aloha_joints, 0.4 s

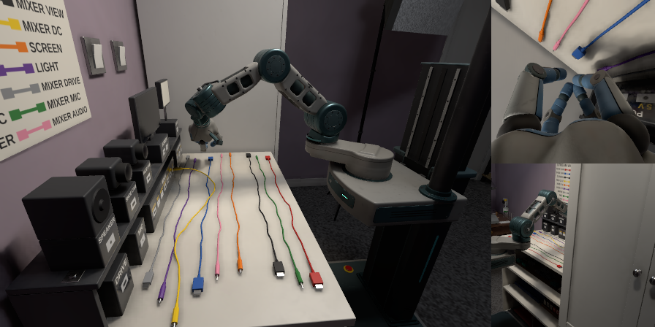R joints 40 -47 43 84 60 40 -33, 615 -293 84, -1 -67 -74, 100 -8 6, 20, tips 0 -29 157, 12 0 157, 0 10 158, -10 0 158. Torso joints 543. Base. Camera 553 721 430, -10 -91 -40, -99 10 1
[0.696, -0.821, 0.757, 1.467, 1.055, 0.701, -0.576, 0.12, 0.000, -0.029, 0.157, 0.012, 0.000, 0.157, 0.000, 0.010, 0.158, -0.010, 0.000, 0.158, 0.543, 0.000, 0.000, 0.000]

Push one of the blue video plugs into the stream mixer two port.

[0.699, -0.823, 0.778, 1.468, 1.041, 0.692, -0.551, 0.14, 0.000, -0.033, 0.157, 0.005, 0.000, 0.154, 0.000, 0.009, 0.157, -0.005, 0.000, 0.154, 0.543, 0.000, 0.000, 0.000]
